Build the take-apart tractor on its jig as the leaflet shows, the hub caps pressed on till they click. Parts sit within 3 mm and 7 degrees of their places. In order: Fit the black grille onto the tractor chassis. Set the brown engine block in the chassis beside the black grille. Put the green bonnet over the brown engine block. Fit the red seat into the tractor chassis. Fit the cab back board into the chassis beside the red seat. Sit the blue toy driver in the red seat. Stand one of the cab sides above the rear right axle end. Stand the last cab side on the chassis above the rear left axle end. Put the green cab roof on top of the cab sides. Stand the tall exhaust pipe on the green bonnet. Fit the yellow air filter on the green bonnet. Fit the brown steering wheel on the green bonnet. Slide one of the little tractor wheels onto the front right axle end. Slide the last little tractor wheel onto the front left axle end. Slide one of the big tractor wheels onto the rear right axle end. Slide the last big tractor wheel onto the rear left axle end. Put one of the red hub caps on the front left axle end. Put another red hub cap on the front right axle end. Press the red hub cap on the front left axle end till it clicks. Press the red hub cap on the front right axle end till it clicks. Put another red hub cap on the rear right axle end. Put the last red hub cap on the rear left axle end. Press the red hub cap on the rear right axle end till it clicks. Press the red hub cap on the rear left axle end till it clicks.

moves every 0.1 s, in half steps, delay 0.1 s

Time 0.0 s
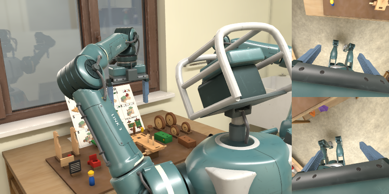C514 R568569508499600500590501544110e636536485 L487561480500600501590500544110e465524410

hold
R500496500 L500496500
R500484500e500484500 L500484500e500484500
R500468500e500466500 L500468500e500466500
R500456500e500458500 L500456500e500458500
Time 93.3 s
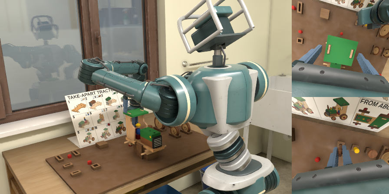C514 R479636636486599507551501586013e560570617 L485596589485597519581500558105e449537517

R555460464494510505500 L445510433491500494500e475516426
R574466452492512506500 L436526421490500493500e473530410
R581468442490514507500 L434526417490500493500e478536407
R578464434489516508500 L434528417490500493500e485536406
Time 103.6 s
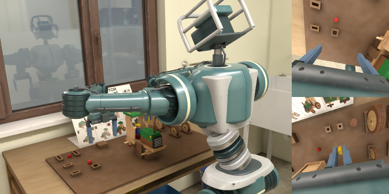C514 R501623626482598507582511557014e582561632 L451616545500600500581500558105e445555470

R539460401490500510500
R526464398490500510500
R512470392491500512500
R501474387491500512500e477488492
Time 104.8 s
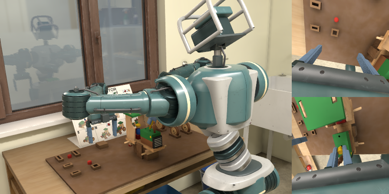C514 R502609568462592491576536553014e574555627 L451616545500600500581500558105e445556470

hold
hold
R500504500
R500508500
R502510499502500499500
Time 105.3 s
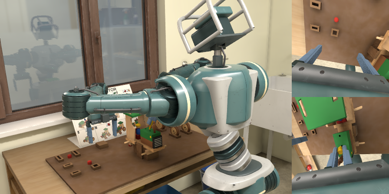C514 R501609568462592491576536553014e574555627 L451616545500600500581500558105e445556470

R503510500
R501508502
R501504502
R502502503
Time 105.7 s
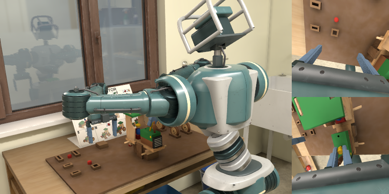C514 R502611568463592492577536554014e573556627 L451616545500600500581500558105e445556470

R504500502502500496500
R503500500506500491500
R500500500509500486500
R497500500513500480500
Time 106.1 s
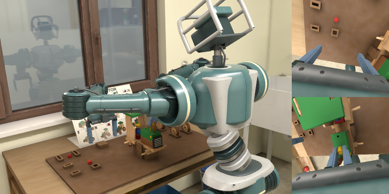C514 R502611568467594494578531555014e572556626 L451616545500600500581500558105e445556470

R497502500514500479500
R499502498514500482500
R498502497514500482500
R496502498512500483500
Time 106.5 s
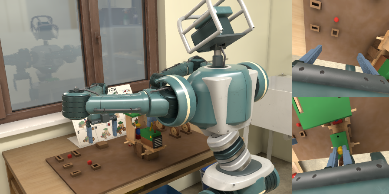C514 R501611567480598503581514557014e564552620 L451616545500600500581500558105e445556470

R496504498511500484500
R496508498507500490500
R499510498504500495500
R499510498
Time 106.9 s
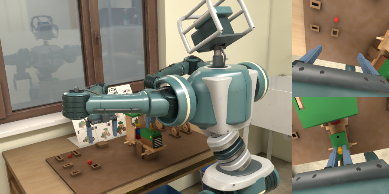C514 R501613567490599510582502557014e558550614 L451616545500600500581500558105e445556470

R499510498e500496500
R500510500
R500506500
hold
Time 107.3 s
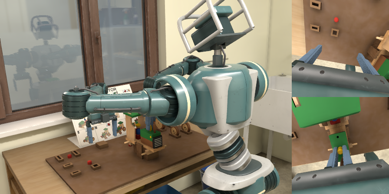C514 R501615567490599511582502558014e557550614 L451616545500600500581500558105e445555470

hold
R500500500500500500514
hold
hold
hold
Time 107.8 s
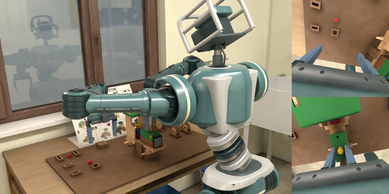C514 R501615567490599511582502558028e557550614 L451616545500600500581500558105e445555470

R500494500
R500478500
R501458502
R504444509
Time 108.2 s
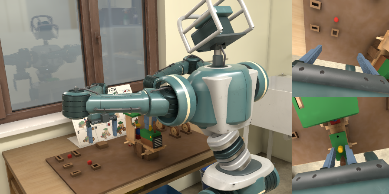C514 R501611567490599511582502558028e558549614 L451616545500600500581500558105e445555470

R512452523500500500518
R524490552
R537528577 L500500500
R542544586
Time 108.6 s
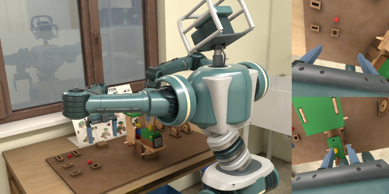C514 R504606575490599511582502558042e563546618 L451616545500600500581500558105e445555470

R538546589
R532546591e568524542
R524544592e561518532
R512542593
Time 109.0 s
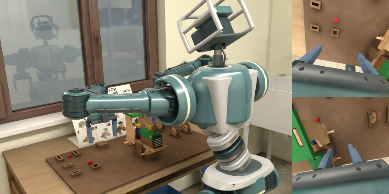C514 R512616595490599511582502558046e578552629 L451616545500600500581500558105e445555470

R502542596
R494540596
R487538597
R480536594
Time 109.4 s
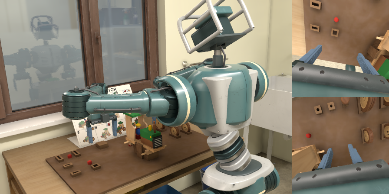C514 R512625616490599511582501557046e587557633 L451616545500600500581500558105e445555470

R477536597e494520499
R472534596e482518496
R468534591
R468530581498500501500
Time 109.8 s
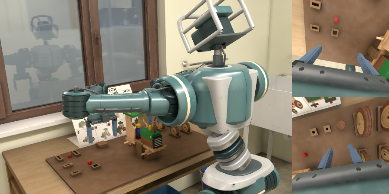C514 R507633638491599512582501557046e586562633 L451616545500600500581500558105e445555470

R473522567
R479514548501500502500
R486508528
R494504512
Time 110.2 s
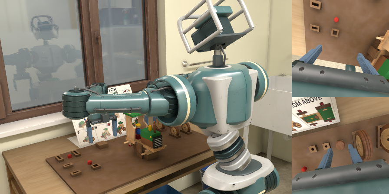C514 R502638651491599512582501557046e580568630 L451616545500600500581500558105e445555470

hold
hold
hold
R498514501
R498526501
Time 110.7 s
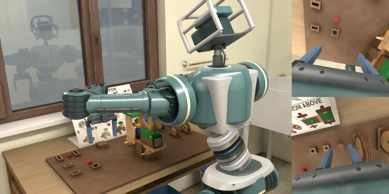C514 R502638652490599512582501557046e579568630 L451616545500600500581500558105e445555470

R500530500
R500524500
R502516499
R500506500
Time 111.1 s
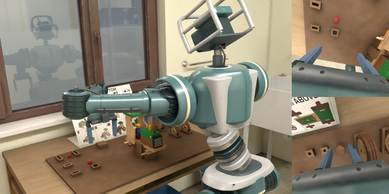C514 R502644652490599512582501557046e578572629 L451616545500600500581500558105e445555470

hold
R499500498500500500471
hold
R500500500
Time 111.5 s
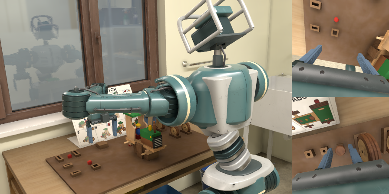C514 R502644652490599512582501557042e578572629 L451616545500600500581500558105e445555470

hold
hold
hold
R500496500
R500484500
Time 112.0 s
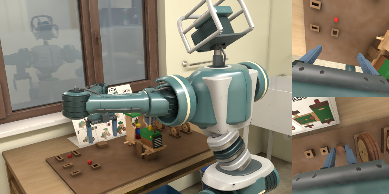C514 R502644652490599512582501557028e578572629 L451616545500600500581500558105e445555470

R500468500e505474504
R502456499
R505450494
R520452470497500502500
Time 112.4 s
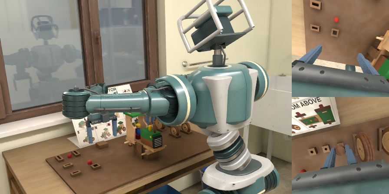C514 R502638652490599512582501557028e579568630 L451616545500600500581500558105e445555470

R537458445495500506500
R550464426494500509500
R551468417492500509500e568478517
R542468409492500509500e554480512
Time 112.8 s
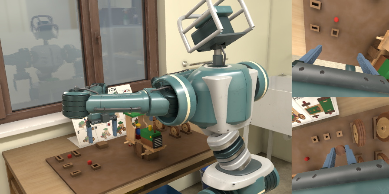C514 R508629641486598510582506557028e590563635 L451616545500600500581500558105e445555470

R531466405492500509500e540484507
R520466400492500509500e525484504
R510466400492500509500e504484499
R502466402493500508500
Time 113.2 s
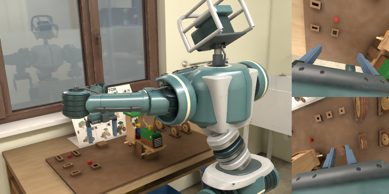C514 R516621621478598504581516557028e600558637 L451616545500600500581500558105e445555470

R494464402494500509500
R486466401493500510500
R476468401492500509500
R461474407492500509500
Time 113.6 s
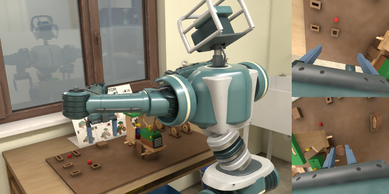C514 R515613599472596499579524556028e596556636 L451616545500600500581500558105e445555470

R448478414493500510500e431488477
R439484431493500510500
R437490452494500509500
R450498470495500506500
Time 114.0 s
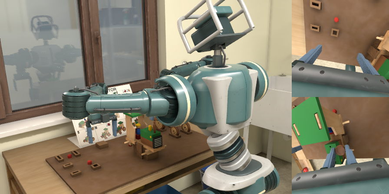C514 R504608580465594494578532554028e582554631 L451616545500600500581500558105e445555470

R467500482
R484500492
hold
hold
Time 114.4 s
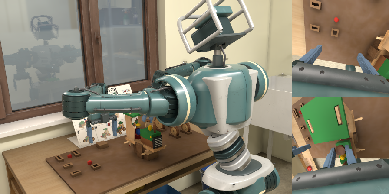C514 R497608575463592491577536553028e575555628 L451616545500600500581500558105e445555470

hold
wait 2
R500504500
R500508500
R500510500
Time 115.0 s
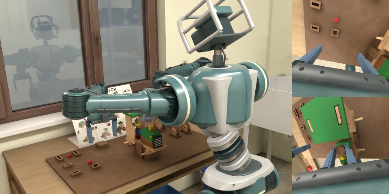C514 R497608575463592491577536553028e575555628 L451616545500600500581500558105e445555470

R500510500
R503508500
R504504502
R504502502500500497500
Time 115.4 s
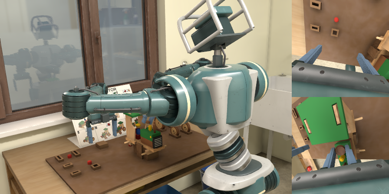C514 R497610576463592491577536553028e575556628 L451616545500600500581500558105e445555470

R501500502504498495500
R500498500507500490500
R497500500511500484500
R497500500514500482500
